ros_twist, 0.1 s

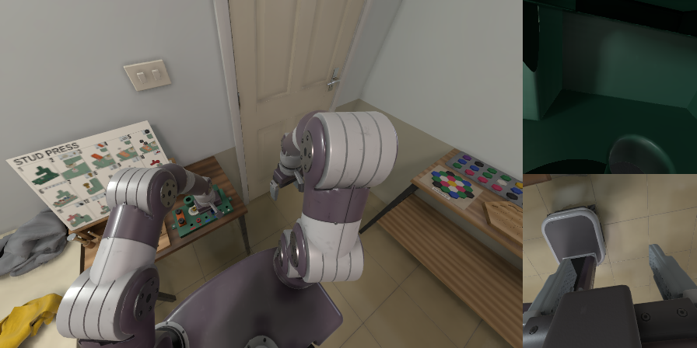R 276 -309 195, 0 0 -100, 0 -100 0, 94. L 430 -42 31, 9 0 -100, 1 -100 0, 18. Base. Camera 7 -41 738, 54 -33 -77, -52 -86 0

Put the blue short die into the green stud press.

right_twist: {linear: {x: 0.000, y: 0.000, z: 0.000}, angular: {x: 0.00, y: 0.00, z: 0.00}}
right_gripper: {position: 0.094}
left_twist: {linear: {x: 0.004, y: -0.005, z: -0.019}, angular: {x: 0.00, y: 0.00, z: 0.00}}
left_gripper: {position: 0.010}
cmd_vel: {linear: {x: 0.000, y: 0.000}, angular: {z: 0.00}}
